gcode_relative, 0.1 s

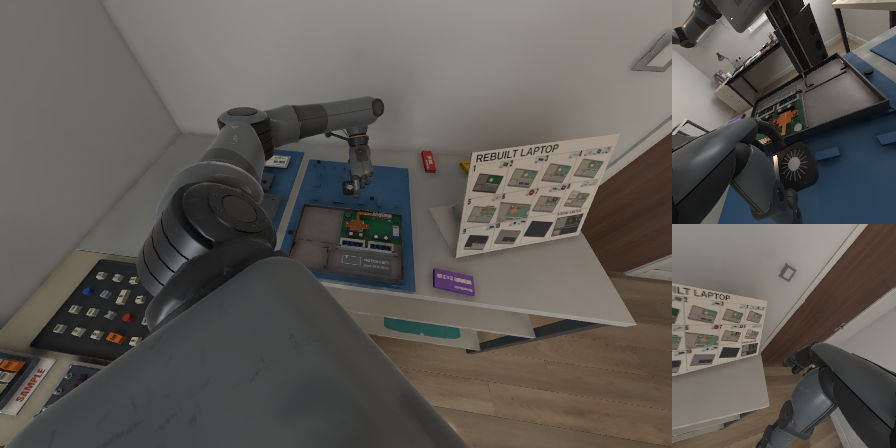R 582 -242 373, 0 0 -100, 100 0 0, 96, tips 17 -13 122, 29 106 123, 6 107 125, -18 107 121. L 512 407 57, 0 1 -100, 48 88 1, 34, tips 16 -13 113, 27 -81 114, 6 -45 63, -14 -42 57. Base. Head 48 55. Camera 99 53 604, 39 43 -82, 74 -68 0

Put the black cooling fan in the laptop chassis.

T2 G91 G1 X-2.5 Y-12.2 Z1.0 A0.1 B0.0 C6.0 S18.8
